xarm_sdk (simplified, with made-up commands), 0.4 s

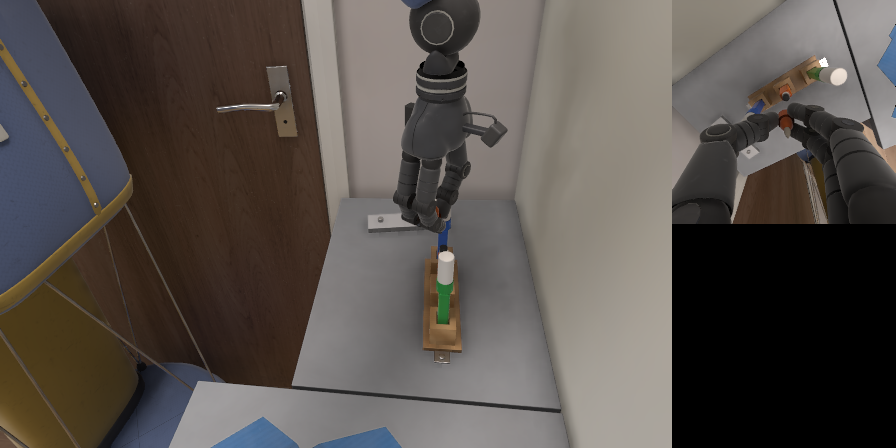R 753 100 172, -1 -1 -100, -44 -90 1, 9, tips 0 -17 176, 15 13 177, -15 16 178. Camera 821 -469 590, -29 74 -60, 95 30 -9
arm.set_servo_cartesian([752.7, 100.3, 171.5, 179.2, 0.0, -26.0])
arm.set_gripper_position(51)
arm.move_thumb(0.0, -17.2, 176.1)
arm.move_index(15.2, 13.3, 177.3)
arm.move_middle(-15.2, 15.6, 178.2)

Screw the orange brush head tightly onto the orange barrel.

arm.set_servo_cartesian([758.3, 98.6, 166.4, 179.6, -0.4, -28.0])
arm.set_gripper_position(0)
arm.move_thumb(0.0, -5.5, 171.2)
arm.move_index(15.2, 4.9, 174.3)
arm.move_middle(-15.2, 3.9, 174.0)
